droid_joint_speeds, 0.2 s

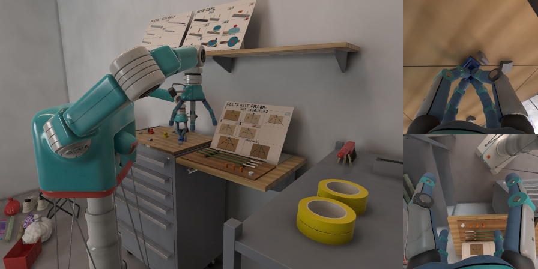R joints 116 55 -77 99 123 -98 -19, 395 -141 269, 0 0 -100, 0 100 0, 126, tips 0 -73 123, 72 0 123, 0 72 123, -72 0 123. L joints 94 115 -105 111 -76 76 -38, 313 554 66, 0 -2 -100, 67 -74 1, 8, tips 0 10 123, 11 0 123, 0 -11 122, -11 0 123. Torso joints 480. Base. Camera 407 -978 431, 2 97 -24, 100 -2 0

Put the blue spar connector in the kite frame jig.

[0.00, -0.01, 0.00, -0.01, 0.00, 0.00, -0.01, 0.00, 0.000, 0.000, 0.000, 0.000, 0.000, 0.000, 0.000, 0.000, 0.000, 0.000, 0.000, 0.000, -0.07, -0.02, -0.05, 0.01, -0.03, -0.11, 0.00, 1.00, 0.000, 0.013, 0.010, 0.025, 0.000, 0.016, 0.000, -0.029, 0.019, -0.025, 0.000, 0.015, 0.000, 0.000, 0.000, 0.00]
